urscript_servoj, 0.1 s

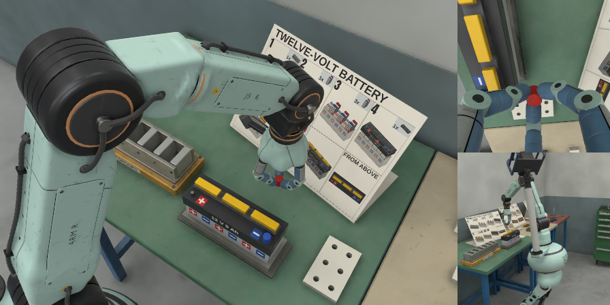R joints 20 9 109 3 54 14, 399 -146 191, 1 -1 -100, 81 -58 1, 10, tips 0 -13 145, 12 6 146, -12 7 146. Torso joints 280. Base. Camera -59 -336 938, 49 34 -80, 57 -82 1
servoj([0.3506, 0.1649, 1.9054, 0.0500, 0.9369, 0.2447])
rq_move(237)
set_thumb([0.000, -0.013, 0.145])
set_index([0.012, 0.006, 0.146])
set_middle([-0.012, 0.007, 0.146])
set_torso([0.280])
set_base([0.000, 0.000, 0.0000])

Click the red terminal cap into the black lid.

servoj([0.2570, 0.0588, 2.0466, 0.0435, 0.9040, 0.1743])
rq_move(255)
set_thumb([0.000, 0.002, 0.137])
set_index([-0.008, -0.003, 0.133])
set_middle([0.008, -0.005, 0.133])
set_base([0.000, 0.000, -0.0001])
